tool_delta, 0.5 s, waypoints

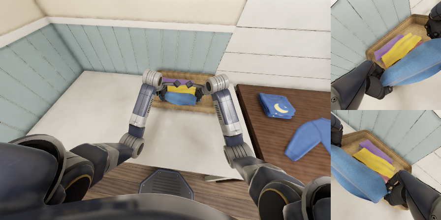R 188 511 435, -6 100 -6, 10 7 99, 9, tips 8 43 122, 21 50 125, 4 84 125, -12 62 121, -28 88 110. L -8 514 462, 6 100 -8, -17 -7 -98, 8, tips 15 -27 125, 24 -58 128, 5 -42 123, -12 -47 121, -27 -49 109. Base. Head 8 55. Camera 662, 0 82 57, 100 0 0

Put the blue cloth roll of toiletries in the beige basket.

R500501500500500500491t509520491i498484492m500500500r500500500l500501500 L500499500500500501492t502469489i495524491m500502499r500500500l500500500 B509491500 E500500
